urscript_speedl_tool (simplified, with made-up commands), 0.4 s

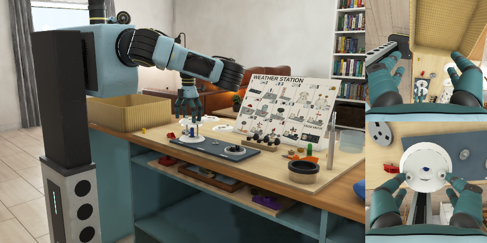R 20 304 1340, -1 100 1, 64 1 -77, 72, tips 19 -45 132, 19 43 131, -19 52 131, -19 -51 131. L -281 104 1652, 0 100 0, 62 0 78, 94, tips 19 55 131, 19 -55 131, -19 -55 131, -19 55 131. Base. Camera 1292, 0 23 97, 100 2 0

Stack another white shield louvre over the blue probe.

right: speedl(in_tool([0.001, 0.001, 0.013, 0.00, 0.00, 0.00]), a=5)
right: rq_move(125)
right: set_thumb([0.000, 0.000, 0.000])
right: set_index([0.000, 0.000, 0.000])
right: set_middle([0.000, 0.000, 0.000])
right: set_ring([0.000, 0.000, 0.000])
left: speedl(in_tool([0.000, 0.000, 0.000, 0.00, 0.00, 0.00]), a=5)
left: rq_move(40)
left: set_thumb([0.000, 0.000, 0.000])
left: set_index([0.000, 0.000, 0.000])
left: set_middle([0.000, 0.000, 0.000])
left: set_ring([0.000, 0.000, 0.000])
set_base([0.000, 0.000, 0.000])
